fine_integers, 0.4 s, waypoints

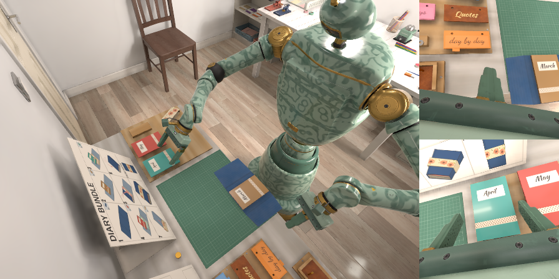R 706 -209 75, 68 -1 -73, -3 -100 -1, 100. L 513 301 90, 65 -18 -74, -27 -96 0, 0. Base. Camera 879 345 870, -36 -50 -79, -81 58 0
70589,-20891,7477,-29201,531,-11514,10023,51308,30133,9025,28132,-3909,10909,0,0,0,0

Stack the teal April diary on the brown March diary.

70882,-21405,7522,-29199,544,-11543,10023,51297,30165,9022,28145,-3890,10886,4,0,1,0
